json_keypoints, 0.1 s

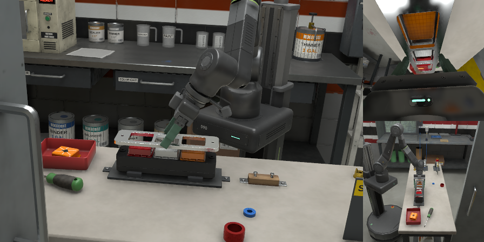R 528 56 114, 28 -42 -86, 83 56 0, 79. Base. Camera 1318 695 546, -75 -56 -36, -62 79 5
{"arm": {"points": [495.0, 106.1, 217.8, 487.3, 28.2, 114.2, 569.4, 83.4, 113.9]}, "base": [0.0, 0.0, 0.000]}

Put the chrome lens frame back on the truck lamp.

{"arm": {"points": [495.1, 105.7, 215.1, 491.7, 30.7, 111.5, 565.6, 80.3, 111.4]}, "base": [0.0, 0.1, 0.000]}
